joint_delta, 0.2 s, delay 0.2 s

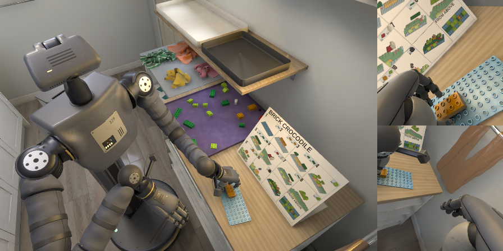R joints 64 36 -72 136 -141 101 -103, 419 -75 205, 0 0 -100, 99 15 0, 96, tips 15 -12 123, 21 106 124, 4 106 125, -13 107 122, -28 104 102. L joints 21 9 -28 101 -17 -102 64, 536 176 52, -1 -1 -100, -73 -69 1, 27, tips 15 -18 125, 15 -75 126, 6 -44 74, -10 -40 66, -21 -39 60. Torso joints 753. Base. Camera 676 -266 976, -40 54 -74, 85 53 -7

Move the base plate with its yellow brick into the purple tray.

R500500500499500499499500 L488501497476492539514495t500494500i500507500m500500500r500500500l500500500
